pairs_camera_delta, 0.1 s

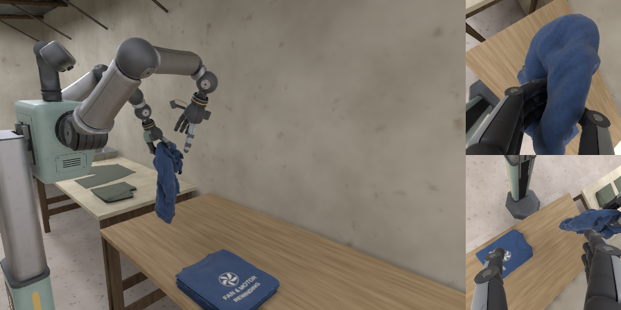R -185 -64 1107, -41 81 42, -26 -54 80, 126, tips 0 -75 145, 23 74 147, 0 74 147, -23 74 147. L -361 -8 1456, 23 83 51, 96 -28 2, 12, tips 0 31 144, 23 3 145, 0 2 145, -23 4 144. Base. Camera 804, 1 -97 -24

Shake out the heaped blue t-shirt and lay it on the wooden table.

R: position x=-2 y=+5 z=+0 rotation rx=+1.4 ry=+4.1 rz=+6.4 | L: position x=-1 y=-30 z=-4 rotation rx=+4.5 ry=+6.6 rz=-0.4 grip=-12 thumb thumb_x=+0 thumb_y=-31 thumb_z=-11 index index_x=+0 index_y=+14 index_z=-9 middle middle_x=+0 middle_y=+15 middle_z=-8 ring ring_x=+0 ring_y=+12 ring_z=-7 | base forward=+0 left=+0 turn_left=+0.0
